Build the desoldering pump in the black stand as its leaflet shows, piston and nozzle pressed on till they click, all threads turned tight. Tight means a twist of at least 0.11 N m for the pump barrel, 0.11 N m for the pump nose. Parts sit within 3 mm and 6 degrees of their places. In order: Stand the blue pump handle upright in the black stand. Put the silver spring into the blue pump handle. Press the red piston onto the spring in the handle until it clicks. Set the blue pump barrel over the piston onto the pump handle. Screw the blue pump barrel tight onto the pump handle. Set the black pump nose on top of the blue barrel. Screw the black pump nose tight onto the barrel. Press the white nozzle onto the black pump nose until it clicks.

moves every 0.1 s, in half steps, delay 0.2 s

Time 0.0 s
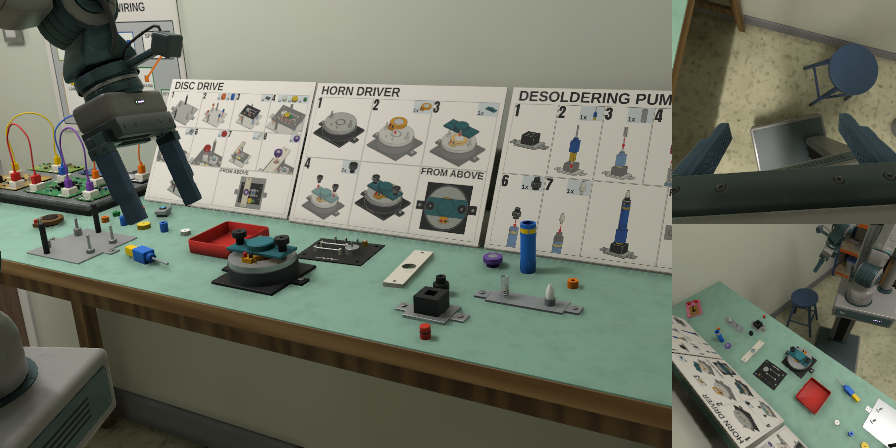C519 R449562456534591475471485406110e361487421

hold
B505500500
B518500500
B534500500
B546500500
B550500500
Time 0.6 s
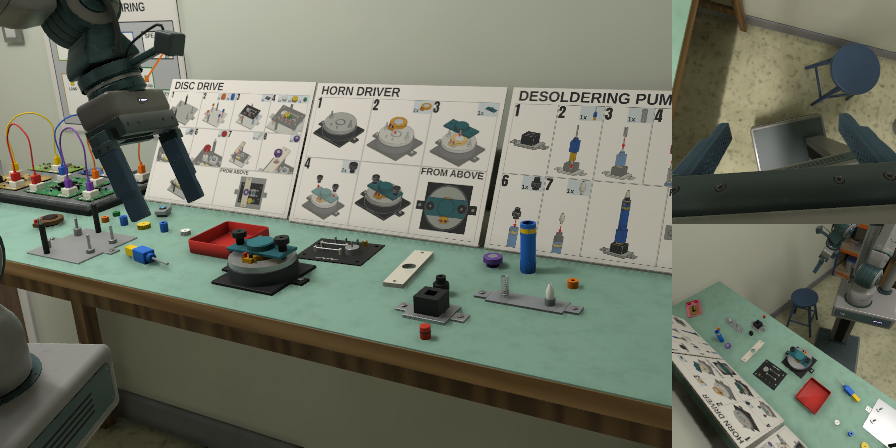C519 R451562463534591475471485406110e362487428

B546500501
B535500501
B518500500
hold
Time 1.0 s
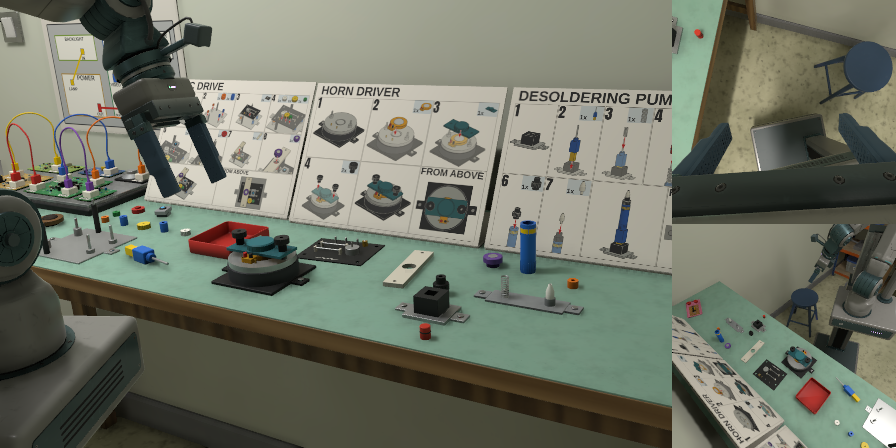C519 R455562484534591475471485406110e366487447

hold
hold
hold
hold
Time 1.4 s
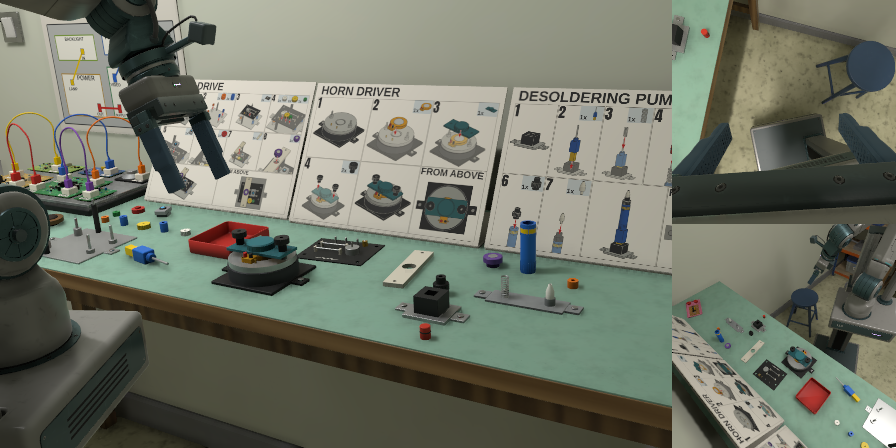C519 R454562483534591475471485406110e366487448

hold
hold
R492510523503502503500
R482520547506506506494
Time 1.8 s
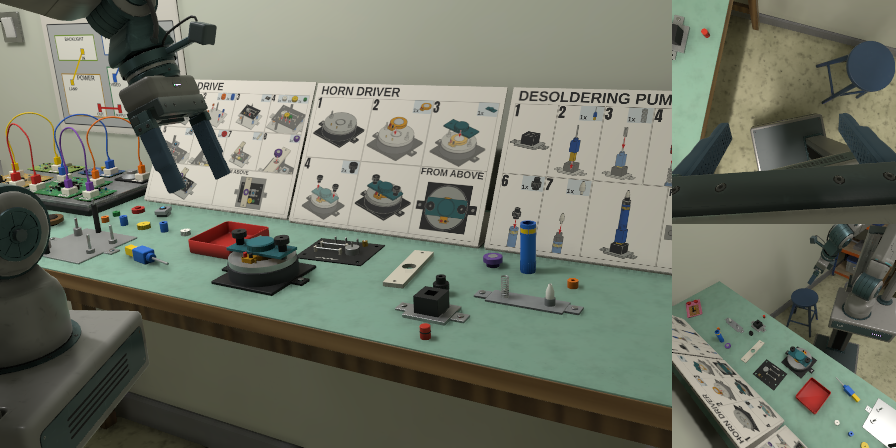C519 R454562484533591475470485406110e366487448

R475530571509510508500
R469536585513512510494
R466540593514512511500
R465540598513512513496
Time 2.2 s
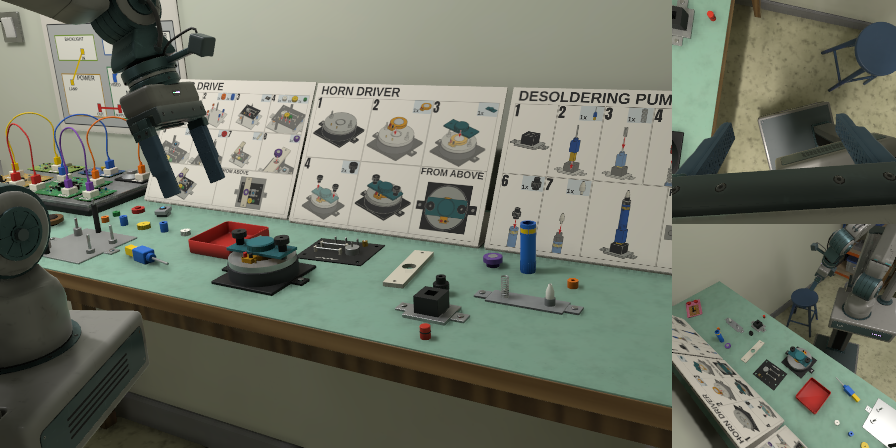C519 R449568497527594479465489407100e372483454

R465540598514512514500
R465540598514514514496
R463540596513514513500
R465540598513512513496
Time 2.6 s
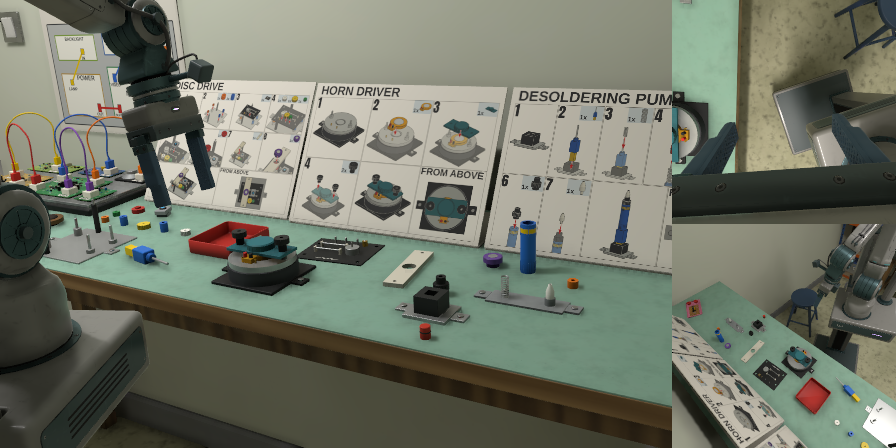C519 R440578520515598486456494410092e381479467

R465540598513512513500
R465540598511514514497
R466540599513514516500
R466540599513514516496
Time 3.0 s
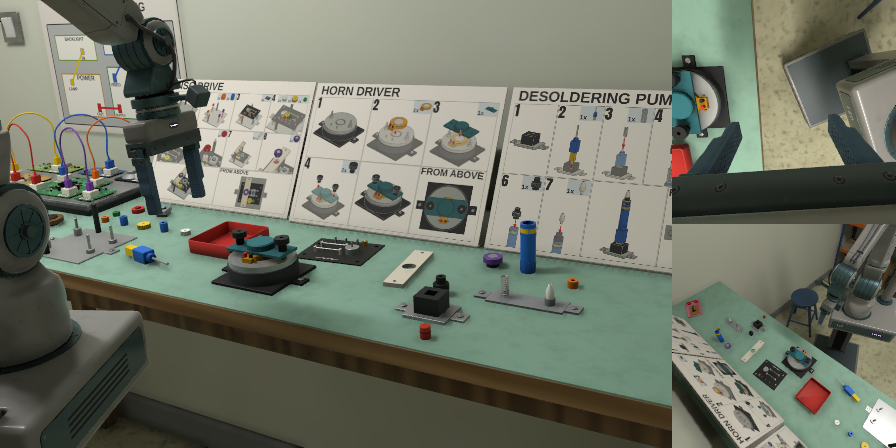C519 R433586538506599492449496414085e389477484

R466538596511514514500
R465538598511512514496
R466538599511512514500
R466538599510514516496
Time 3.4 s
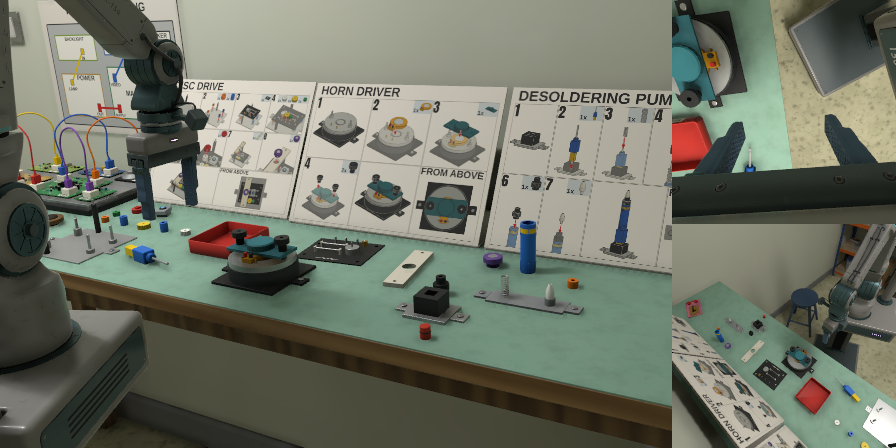C519 R425594559494600499442496419077e395479502

R466540599510514516500
R468538598510512516497
R468536592509512514500
R470532583507512513500
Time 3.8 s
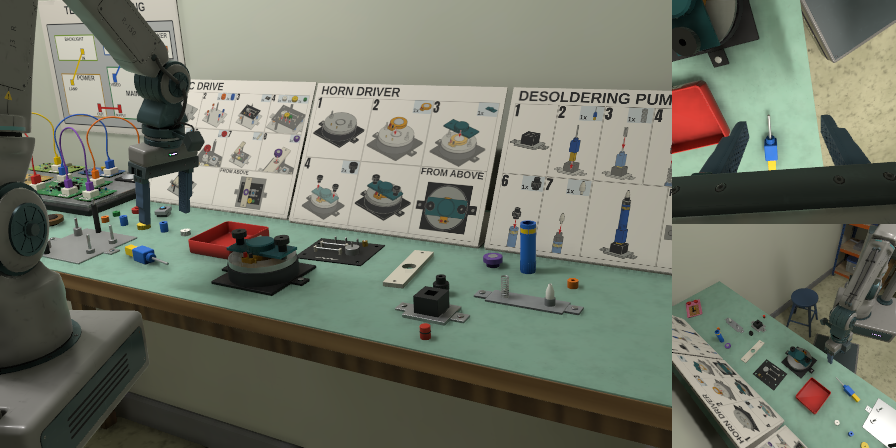C519 R417603580483598506435494425070e399485519

R476524567507508510500
R485516547506506508500
R494508525
hold
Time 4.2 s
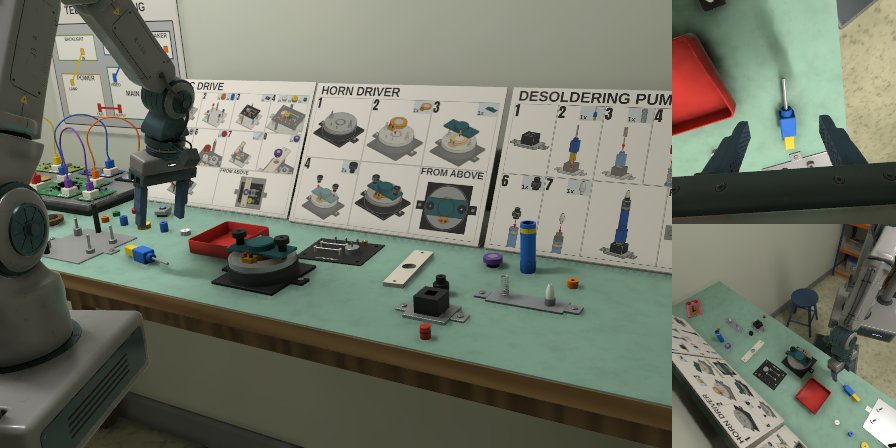C519 R412608594476596511430491429070e402490530

hold
hold
hold
hold
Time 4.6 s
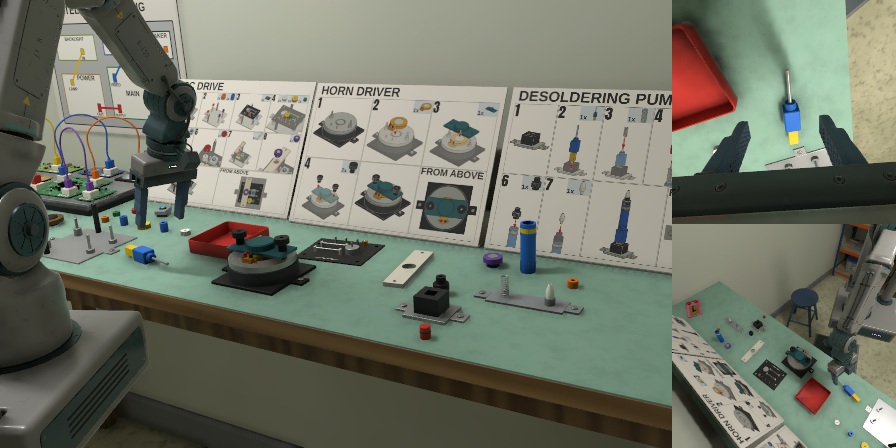C519 R412609595475596512430491429070e403491530

R492512503506500506478
R483524509511502511500
R476538513516502516500
R469544514520502520500
R468546516521502521500
